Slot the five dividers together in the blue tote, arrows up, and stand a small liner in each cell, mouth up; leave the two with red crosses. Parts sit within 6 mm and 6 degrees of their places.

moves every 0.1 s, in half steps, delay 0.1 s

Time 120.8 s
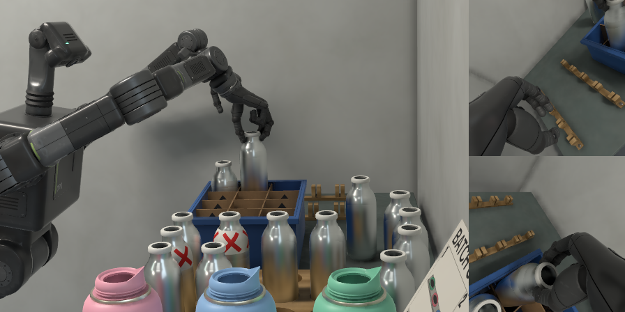C512 R508588730503600501592497538030t515522624i524567625m506568625r490543556l478542551e449549648 L491580803500600499407500538026t515473624i521432626m504433625r491467567l480467562e410574840

R496572498
R496548498
R496532498
R498514499t500515496
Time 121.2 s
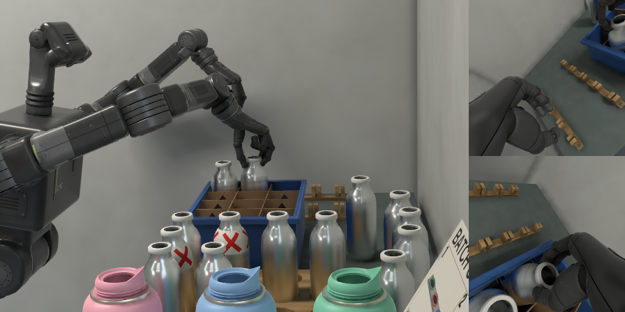C512 R508605730503600501592497538030t515522624i524567625m506568625r490543556l478542551e451556646 L491580803500600499407500538026t515473624i521432626m504433625r491467567l480467562e410574840

hold
hold
hold
hold
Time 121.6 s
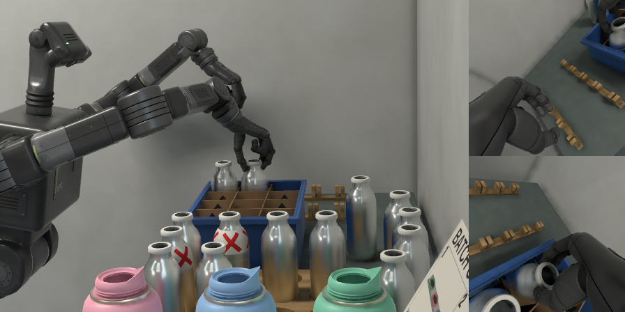C512 R508607730503600501592497538030t515523624i524567625m506568625r490543556l478542551e452557646 L491580803500600500407500538026t515473624i521432626m504433625r491467567l480467562e410574840

hold
R497494497
hold
hold
hold
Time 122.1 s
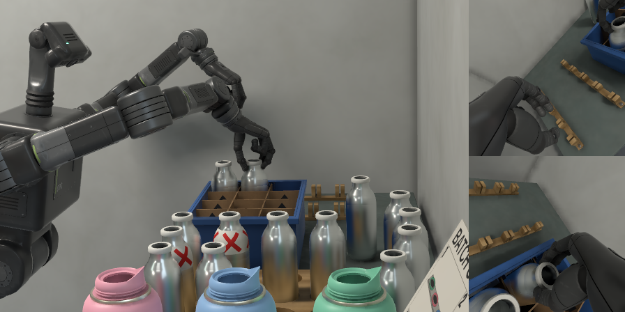C512 R508606730503600501592497538030t515523624i524567625m506568625r490543556l478542551e452557646 L491580803500600500407500538026t515473624i521432626m504433625r491467567l480467562e410574840

Rt498487500i500504500m500504500
Rt498488500i499505500m501503499
Rt498488499
R496498498t498490499i499506500m500504500
Rt499496500i499506501m499505501
